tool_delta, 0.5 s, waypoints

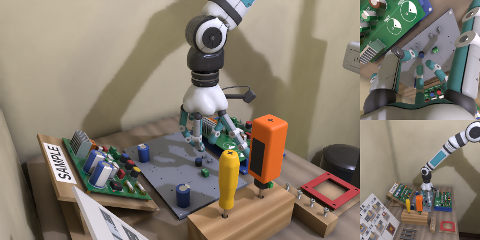R 50 354 579, 0 100 0, -86 0 -52, 28, tips 0 -22 146, 111 -36 131, 13 18 147, -13 18 146, -110 -36 132. Base. Camera 420, -1 45 89, 100 3 0

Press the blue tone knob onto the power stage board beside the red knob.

R495514526500499479499t500500500i502499498m499500500r501500500l498499498 B500500500
